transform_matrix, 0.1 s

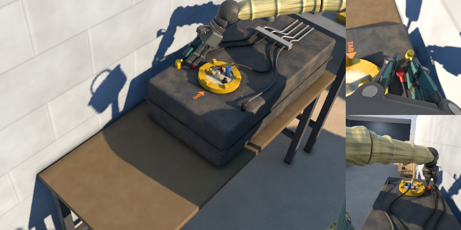R 845 -419 267, 46 34 -82, 60 -80 0, 30. Base. Camera 503 867 1349, 20 -65 -73, -94 -35 5
matrix: 0.657 0.600 0.456 0.845 0.492 -0.800 0.343 -0.419 0.571 -0.001 -0.821 0.267; gripper: 0.030
base: 0.000 0.000 0.000

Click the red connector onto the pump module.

matrix: 0.657 0.600 0.457 0.845 0.493 -0.800 0.342 -0.419 0.570 0.000 -0.821 0.261; gripper: 0.031
